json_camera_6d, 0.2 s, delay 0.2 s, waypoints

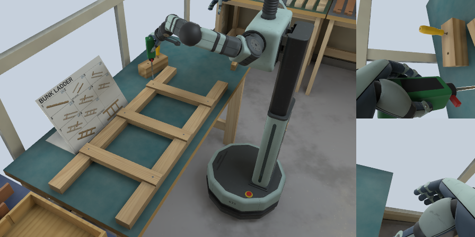R 237 -711 2079, -36 85 39, -61 -53 59, 78, tips 12 -6 104, 18 84 105, 3 84 106, -10 85 103. L -135 -360 1632, -46 68 57, 17 70 -69, 36, tips 11 -20 105, 21 -68 106, 3 -68 107, -12 -93 101. Base. Camera 1102, 0 -74 -67
{"right": {"position": [0.237, -0.711, 2.079], "rotation": [-0.706, 0.021, -0.708, -0.609, -0.530, 0.591], "gripper": 0.078, "thumb": [0.012, -0.006, 0.104], "index": [0.018, 0.084, 0.105], "middle": [0.003, 0.084, 0.106], "ring": [-0.010, 0.085, 0.103]}, "left": {"position": [-0.135, -0.360, 1.632], "rotation": [0.873, 0.216, 0.436, 0.172, 0.701, -0.692], "gripper": 0.036, "thumb": [0.011, -0.020, 0.105], "index": [0.021, -0.068, 0.106], "middle": [0.003, -0.068, 0.107], "ring": [-0.012, -0.093, 0.101]}, "base": [0.000, 0.000, 0.000]}

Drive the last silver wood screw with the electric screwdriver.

{"right": {"position": [0.239, -0.711, 2.079], "rotation": [-0.705, 0.019, -0.709, -0.607, -0.534, 0.589], "gripper": 0.078, "thumb": [0.012, -0.007, 0.104], "index": [0.018, 0.084, 0.105], "middle": [0.003, 0.084, 0.106], "ring": [-0.011, 0.085, 0.103]}, "left": {"position": [-0.134, -0.359, 1.634], "rotation": [0.873, 0.217, 0.438, 0.172, 0.702, -0.691], "gripper": 0.021, "thumb": [0.015, -0.058, 0.088], "index": [0.019, -0.050, 0.103], "middle": [0.004, -0.055, 0.104], "ring": [-0.011, -0.092, 0.101]}, "base": [0.001, 0.000, 0.000]}
